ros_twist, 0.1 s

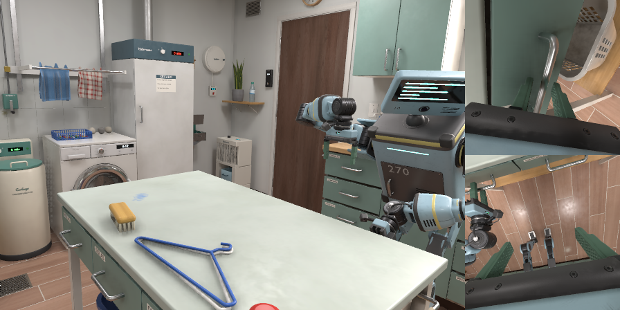R 484 -132 1034, 0 -1 -100, 1 -100 1, 110. L 623 101 756, 85 1 -53, -53 -1 -85, 34. Base. Camera 1658 602 1300, -63 -75 -20, -77 64 3

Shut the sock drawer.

right_twist: {linear: {x: 0.000, y: 0.000, z: 0.000}, angular: {x: 0.00, y: 0.00, z: 0.00}}
right_gripper: {position: 0.110}
left_twist: {linear: {x: -0.011, y: -0.006, z: 0.007}, angular: {x: 0.00, y: 0.00, z: 0.00}}
left_gripper: {position: 0.034}
cmd_vel: {linear: {x: 0.000, y: 0.000}, angular: {z: 0.00}}
